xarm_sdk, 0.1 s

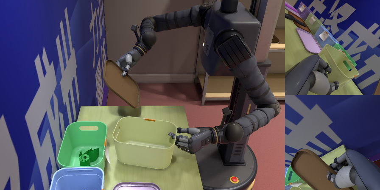R 512 158 173, 10 94 -33, 88 -24 -42, 0, tips 16 40 123, 22 53 126, 4 52 124, -12 49 122, -28 50 110. L 318 441 85, 87 -49 -11, -49 -87 0, 3, tips 15 -32 124, 16 -57 126, 6 -43 71, -10 -40 63, -21 -39 57. Camera 453 1259 814, -2 -83 -56, -100 2 1
right.set_servo_cartesian([511.9, 158.3, 173.4, -128.3, -57.7, 27.6])
right.set_gripper_position(0)
right.move_thumb(16.2, 40.4, 123.5)
right.move_index(22.0, 53.1, 125.6)
right.move_middle(3.8, 51.6, 124.4)
right.move_ring(-11.8, 49.5, 121.5)
right.move_little(-28.1, 50.2, 109.6)
left.set_servo_cartesian([317.8, 440.7, 85.3, -177.6, -83.9, -31.6])
left.set_gripper_position(28)
left.move_thumb(15.0, -31.9, 124.3)
left.move_index(15.9, -56.8, 125.5)
left.move_middle(6.4, -43.4, 71.3)
left.move_ring(-9.8, -40.0, 63.3)
left.move_little(-21.3, -39.3, 57.2)

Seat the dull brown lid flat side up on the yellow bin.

right.set_servo_cartesian([502.7, 167.5, 192.2, -141.5, -64.9, 40.8])
right.move_thumb(17.7, 59.1, 115.3)
right.move_index(19.7, 39.9, 119.4)
right.move_middle(4.2, 47.6, 122.5)
right.move_ring(-11.5, 47.2, 120.6)
right.move_little(-28.0, 50.2, 109.7)
left.set_servo_cartesian([317.6, 440.7, 85.4, -177.8, -84.0, -31.5])
left.set_gripper_position(0)
left.move_thumb(15.2, -34.1, 123.8)
left.move_index(16.5, -54.4, 125.7)
left.move_middle(6.3, -43.3, 71.1)
left.move_ring(-9.8, -40.2, 63.2)
left.move_little(-20.6, -39.2, 57.9)
